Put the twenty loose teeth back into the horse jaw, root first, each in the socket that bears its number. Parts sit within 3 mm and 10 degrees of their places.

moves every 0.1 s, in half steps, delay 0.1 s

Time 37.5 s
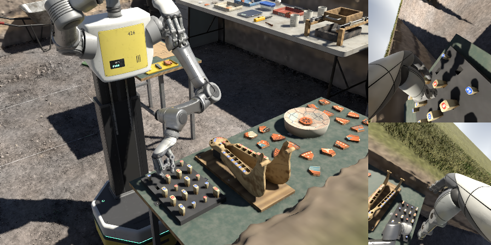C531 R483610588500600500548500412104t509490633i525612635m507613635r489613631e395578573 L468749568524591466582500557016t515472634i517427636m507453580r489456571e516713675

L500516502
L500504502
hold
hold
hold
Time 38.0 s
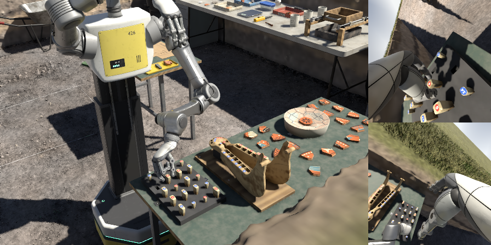C531 R484610588500600500548500412104t509490633i525612635m507613635r489613631e395578573 L469752568524591465582500557016t515472634i517427636m507453580r489456571e515714676

hold
hold
L500498502
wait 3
Lt501497500i500504500
Lt501494500i500505500
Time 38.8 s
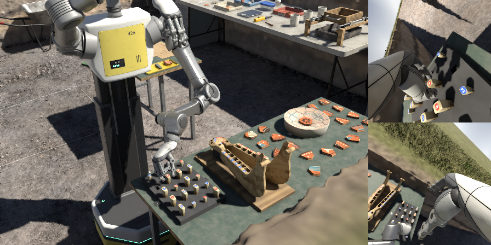C531 R484610588500600500548500412104t509490633i525612635m507613635r489613631e395578573 L469752568524591465582500557016t515472634i517427636m507453580r489456571e515714676

Lt501496500i500505500
Lt500497500i500506500
Lt500497501i500505500
hold
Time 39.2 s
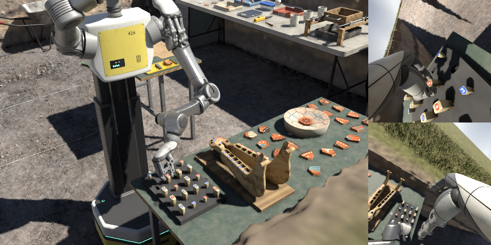C531 R484610588500600500548500412104t509490633i525612635m507613635r489613631e395578573 L469752568524591465582500557007t516466634i517434636m507453580r489456571e515714676

Lt500500499
Lt500494498i501508498m500500499r500500499
L499488502t501489496i502513496m500500496r500500497
L499468502t501487496i502514495
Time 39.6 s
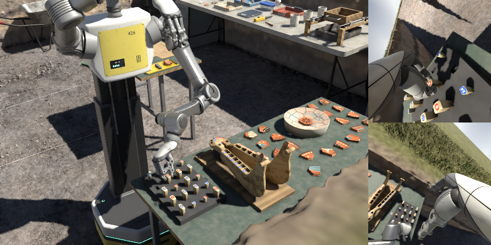C531 R484610588500600500548500412104t509490633i525612635m507613635r489613631e395578573 L469752568524591465582500557005t516465634i517437636m507453580r489456570e515714676

L502442501t501487496m500500497r500500497
L509418502t501488496i502512495m500500497r500500497
L532412507500498500500t501487496m500500497r500500497
L565428514t501486496i502513495m500500497r500500497
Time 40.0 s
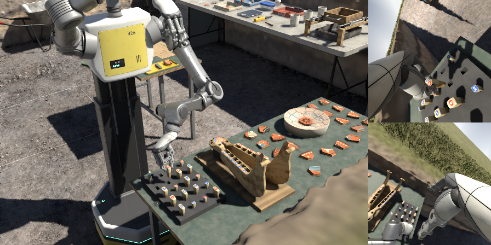C531 R484610588500600500548500412104t509490633i525612635m507613635r489613631e395578573 L470739568524590465582500557004t516465634i517437635m507452575r489456566e519711674

L590448516500498502500t501485495i502515495m500500497r500499497
L603462517500496502500t501484495m500500497r500499497
L605470519t501484495i503515494m500500497r500499497
L605474519500496500500t501484495m500500497r500499498e553464541
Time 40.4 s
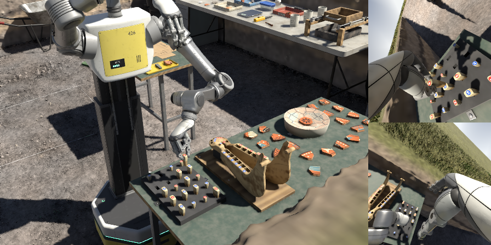C531 R484610588500600500548500413104t509490633i525612635m507613635r489613631e395578573 L490728572524591465581501559004t516465634i517437635m507452571r489455562e532703678

L605476519500494500500t501485495m500500497
L605478519t501484495m500499498r500499499
L607480520500496500500t501484495
L607482520500496500500t502484495
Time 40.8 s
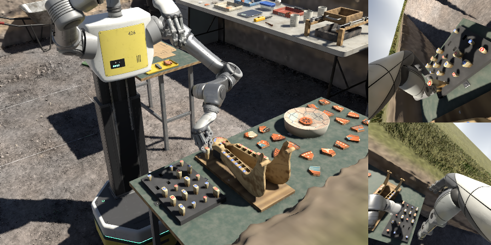C531 R484610588500600500548500412104t509490633i525612635m507613635r489613631e395578573 L513724576525591466579501561004t516465634i518437635m507451568r489454560e543694688

L605486519500496500500t502484495
L605488519500496500500t502484495
L607488518500496500500t502484495
L607490518500496500500t502484495e519468522
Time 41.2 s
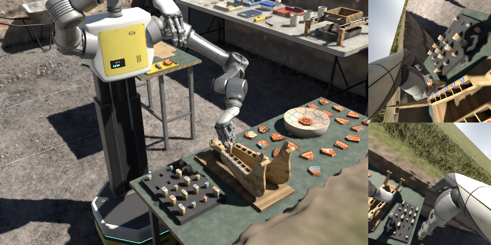C531 R484610588500600500548500412104t509490633i525612635m507613635r489613631e395578573 L537721580525591466577502563004t516465634i518437635m507451568r489454560e552684696

L601498518500496500500t502484495
L588508519t502484495
L563518514500498498500
L530530507
